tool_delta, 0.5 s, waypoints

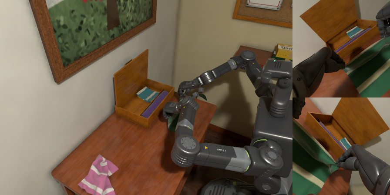R 240 881 1124, -14 98 11, -95 -17 28, 0, tips 14 40 126, 24 50 125, 3 50 127, -13 47 122, -28 49 109. L 146 866 931, 0 98 21, 78 13 -62, 0, tips 14 -43 125, 20 -54 127, 4 -50 126, -13 -47 121, -28 -49 109. Camera 982, 0 62 78, 100 0 0

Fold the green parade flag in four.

R496511481497498499500t504527489i496487495m502491495r500501500l500500500 L502486481t503475490i499515494m501506497r500500500l500500500
